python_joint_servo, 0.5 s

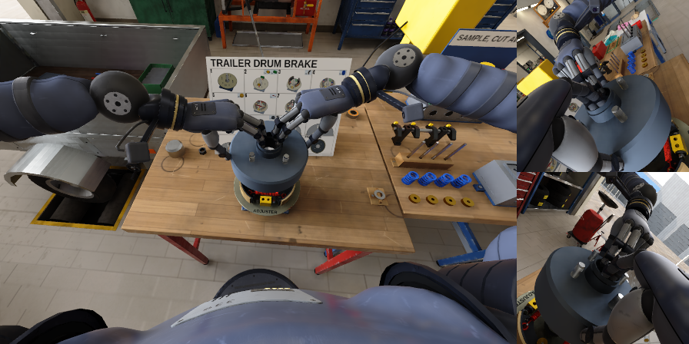R joints 93 67 -90 117 143 -53 -62, 406 -125 1082, -4 40 -91, -7 91 41, 65, tips 15 6 125, 22 86 126, 9 87 126, -10 43 56, -22 42 51. L joints 103 48 -101 125 117 -26 -23, 397 -11 1084, 3 -39 -92, -7 92 -39, 65, tips 13 -6 125, 23 -86 125, 8 -86 126, -10 -42 56, -22 -42 51. Torso joints 700. Base. Head -7 56. Camera 124 -8 1399, 55 -7 -83, -13 -99 0
right.servo_j([1.627, 1.170, -1.577, 2.034, 2.498, -0.927, -1.086])
right.gripper.move(0.065)
right.move_thumb(0.015, 0.006, 0.125)
right.move_index(0.022, 0.086, 0.126)
right.move_middle(0.009, 0.087, 0.126)
right.move_ring(-0.010, 0.043, 0.056)
right.move_little(-0.022, 0.042, 0.051)
left.servo_j([1.805, 0.834, -1.759, 2.176, 2.047, -0.451, -0.407])
left.gripper.move(0.065)
left.move_thumb(0.013, -0.006, 0.125)
left.move_index(0.023, -0.086, 0.125)
left.move_middle(0.008, -0.086, 0.126)
left.move_ring(-0.010, -0.042, 0.056)
left.move_little(-0.022, -0.042, 0.051)
torso.move(0.700)
base.move(0.000, 0.000, 0.000)
head.move(-0.126, 0.978)

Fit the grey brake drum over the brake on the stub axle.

right.servo_j([1.555, 1.176, -1.578, 2.018, 2.531, -0.912, -1.132])
right.gripper.move(0.050)
right.move_thumb(0.022, 0.073, 0.097)
right.move_index(0.021, 0.054, 0.120)
right.move_middle(0.005, 0.053, 0.114)
right.move_ring(-0.011, 0.043, 0.056)
right.move_little(-0.022, 0.042, 0.050)
left.servo_j([1.675, 0.852, -1.702, 2.148, 2.112, -0.455, -0.523])
left.gripper.move(0.050)
left.move_thumb(0.022, -0.072, 0.098)
left.move_index(0.022, -0.054, 0.119)
left.move_middle(0.005, -0.054, 0.115)
left.move_ring(-0.011, -0.042, 0.056)
torso.move(0.701)
head.move(-0.125, 0.978)
